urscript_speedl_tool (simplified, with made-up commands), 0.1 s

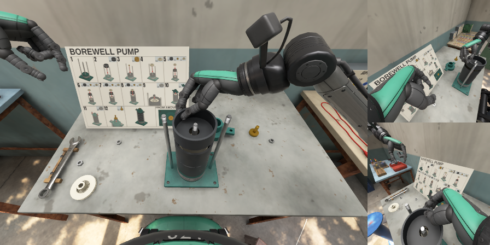R 0 236 219, -57 76 -32, -50 -1 87, 0, tips 15 42 123, 24 52 125, 7 54 125, -10 43 56, -22 42 51. L -287 164 280, 44 84 -32, -58 -1 -82, 16, tips 15 -25 124, 15 -70 126, 6 -43 73, -10 -40 66, -21 -39 59. Base. Head 0 45. Camera 474, 0 78 63, 100 0 0

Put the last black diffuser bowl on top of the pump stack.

right: speedl(in_tool([-0.009, 0.002, 0.007, 0.00, 0.00, 0.00]), a=5)
right: rq_move(255)
right: set_thumb([0.000, 0.000, 0.000])
right: set_index([0.000, 0.000, 0.000])
right: set_middle([0.000, 0.000, 0.000])
right: set_ring([0.000, 0.000, 0.000])
right: set_little([0.000, 0.000, 0.000])
left: speedl(in_tool([0.000, 0.000, 0.000, 0.00, 0.00, 0.00]), a=5)
left: rq_move(213)
left: set_thumb([0.000, 0.000, 0.000])
left: set_index([0.000, 0.000, 0.000])
left: set_middle([0.000, 0.000, 0.000])
left: set_ring([0.000, 0.000, 0.000])
left: set_little([0.000, 0.000, 0.000])
set_base([0.000, 0.000, 0.00])
set_head([0.00, 0.00])
